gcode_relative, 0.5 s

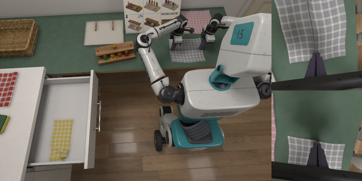R 496 -106 19, 0 0 -100, -100 3 0, 2. L 502 104 18, 0 0 -100, -100 3 0, 2. Base. Camera -257 404 1002, 40 0 -92, -5 -100 -2

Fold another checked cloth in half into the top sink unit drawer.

T1 G91 G1 X0.0 Y0.1 Z45.3 A0.0 B0.0 C0.0 S0.0
T2 G91 G1 X0.1 Y0.0 Z45.4 A0.0 B0.0 C0.0 S0.0
